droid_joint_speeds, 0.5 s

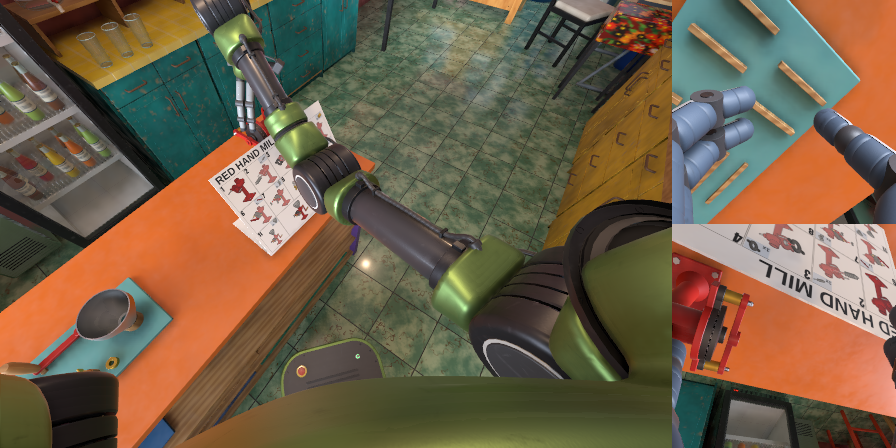R joints -25 65 62 -21 -99 -143, 722 51 349, -9 8 -99, -93 34 11, 126, tips 0 -75 146, 12 74 147, -12 74 147. L joints 98 46 59 14 -61 159, 3 950 142, -1 12 -99, 18 98 11, 38, tips 0 28 146, 12 -26 146, -12 -27 147. Torso joints 653. Base. Camera 98 -10 782, 49 -12 -86, -23 -97 0

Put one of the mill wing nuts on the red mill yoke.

[0.00, 0.00, 0.01, 0.00, -0.01, 0.00, 0.00, 0.000, 0.000, 0.000, 0.000, 0.000, 0.000, 0.000, 0.000, 0.000, 0.00, 0.00, 0.00, -0.02, 0.02, 0.02, 0.70, 0.000, 0.000, 0.000, 0.000, 0.000, 0.000, 0.000, 0.000, 0.000, 0.000, 0.100, -0.124, -0.016]
